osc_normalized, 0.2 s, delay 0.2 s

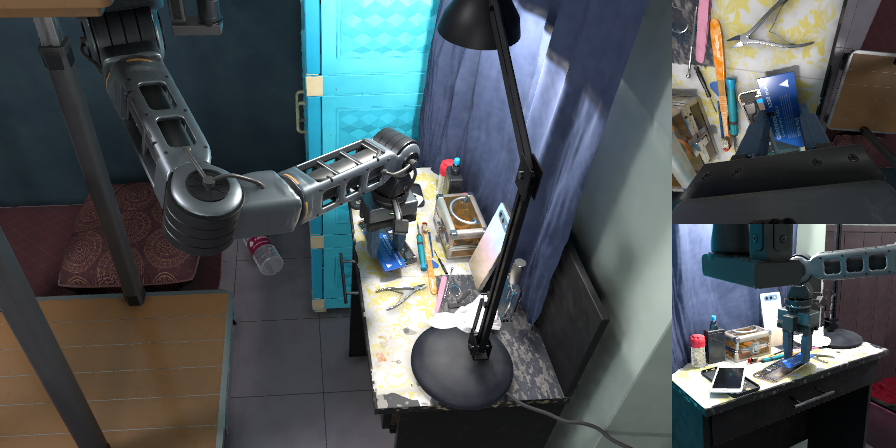R 761 -167 35, 0 0 -100, -96 -26 0, 43. Camera 603 -993 864, 5 73 -68, 100 -7 1

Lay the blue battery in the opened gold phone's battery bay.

[0.012, 0.062, -0.020, -0.001, 0.008, 0.026, 0.16]
